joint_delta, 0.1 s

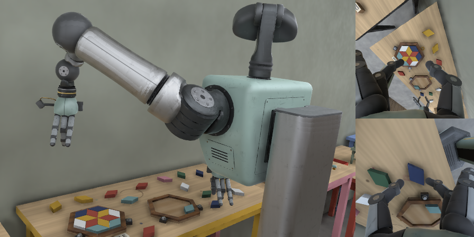R joints 92 55 -122 128 -64 -18 4, 360 -262 50, 1 0 -100, -90 44 0, 47, tips 0 -33 145, 23 98 133, 0 31 147, -23 98 133. L joints 128 38 -132 88 -74 30 -80, 582 318 303, 0 0 -100, 83 -55 0, 47, tips 0 34 145, 23 -103 129, 0 -31 147, -23 -103 129. Torso joints 839. Base. Camera -505 818 646, 72 -67 -20, -67 -74 10

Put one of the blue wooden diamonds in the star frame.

R497499499498502496497500t500500500i500502498m500500500r500502498 L501500500501500500501499t500500500i500500500m500500500r500500500 B500500500
